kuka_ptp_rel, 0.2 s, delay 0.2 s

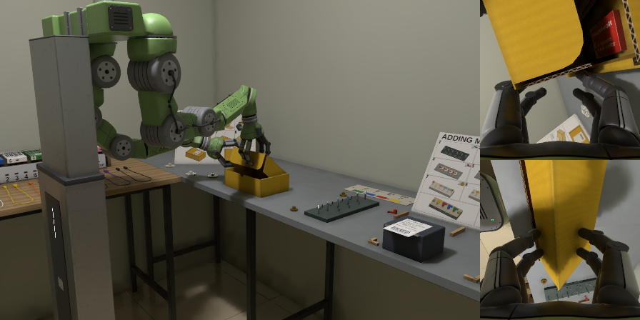R joints -19 9 71 28 37 -119 59, 602 -37 137, 20 0 -98, 98 -1 20, 57, tips 19 -37 146, 18 36 147, -18 36 146, -18 -37 147. L joints 3 -26 59 64 55 -49 -43, 641 117 114, 82 -40 -40, -28 33 -90, 43, tips 18 30 146, 18 -29 146, -18 -31 146, -18 31 147. Torso joints 700. Base. Camera -525 -1314 510, 62 76 -22, 77 -63 -1

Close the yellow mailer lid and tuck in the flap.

R: PTP_REL {A1 -0.95, A2 -5.97, A3 0.20, A4 5.95, A5 -4.39, A6 5.28, A7 -1.93}
R: GRIP(56.1)
L: PTP_REL {A1 0.02, A2 -0.25, A3 0.74, A4 -1.01, A5 0.25, A6 0.42, A7 -0.62}
L: GRIP(59.3)
SET_torso({t1 1.2})
